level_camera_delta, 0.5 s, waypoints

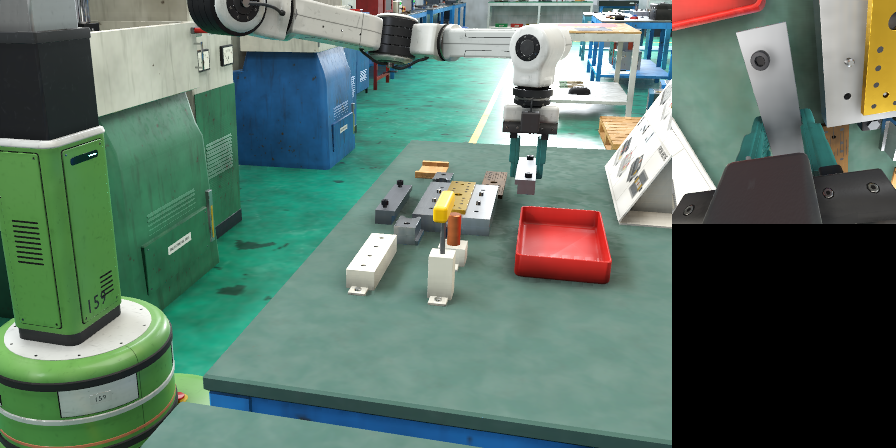R 350 326 1307, 0 100 0, -96 0 27, 35. Base. Camera 398, 0 31 95, 100 1 0

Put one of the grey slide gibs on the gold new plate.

R455491476500500500465 B500500500
